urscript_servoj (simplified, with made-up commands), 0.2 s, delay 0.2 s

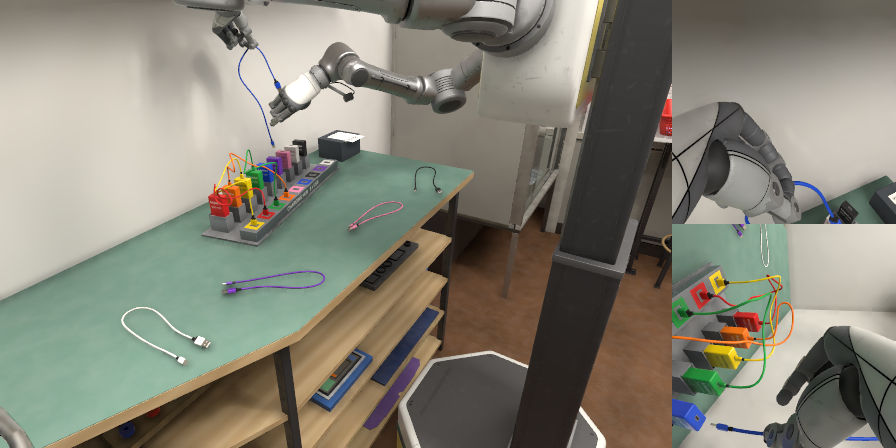R joints 44 22 -48 105 32 -54 -43, 688 68 1061, 76 11 -64, -14 99 0, 11, tips 15 31 135, 17 69 136, 7 47 80, -11 43 71. L joints 85 58 -77 100 78 -39 76, 750 79 1245, -6 -58 -81, -100 10 0, 0, tips 19 -47 122, 20 -57 123, 7 -48 68, -11 -47 60. Torso joints 848. Base. Camera -154 916 1373, 54 -69 -48, -80 -59 -4
right: servoj([0.7629, 0.3781, -0.8429, 1.8346, 0.5597, -0.9368, -0.7525])
right: rq_move(229)
right: set_thumb([0.015, 0.031, 0.135])
right: set_index([0.017, 0.069, 0.136])
right: set_middle([0.007, 0.047, 0.080])
right: set_ring([-0.011, 0.043, 0.071])
left: servoj([1.4879, 1.0162, -1.3412, 1.7519, 1.3544, -0.6824, 1.3196])
left: rq_move(255)
left: set_thumb([0.019, -0.047, 0.122])
left: set_index([0.020, -0.057, 0.123])
left: set_middle([0.007, -0.048, 0.068])
left: set_ring([-0.011, -0.047, 0.060])
set_torso([0.848])
set_base([0.000, 0.000, 0.0000])

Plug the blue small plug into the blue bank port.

right: servoj([0.7620, 0.3808, -0.8422, 1.8361, 0.5616, -0.9361, -0.7534])
right: rq_move(230)
right: set_index([0.016, 0.070, 0.136])
left: servoj([1.4893, 1.0150, -1.3404, 1.7534, 1.3525, -0.6843, 1.3235])
left: set_thumb([0.023, -0.078, 0.103])
left: set_index([0.026, -0.030, 0.102])
set_base([0.000, 0.000, 0.0005])
